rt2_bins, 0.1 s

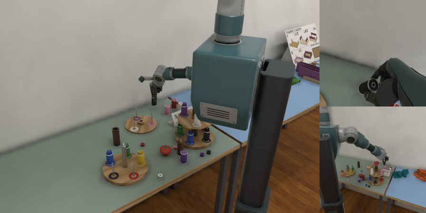R 550 -567 80, 0 0 -100, 63 -77 0, 13, tips 16 27 124, 15 66 125, 7 44 68, -10 40 60, -21 40 55. Base. Camera -110 793 885, 36 -79 -50, -91 -41 -1

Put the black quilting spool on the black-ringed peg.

0 138 142 137 128 128 131 255 128 128 128 128 128 128 128 128 127 128 129 127 128 129 127 128 128 128
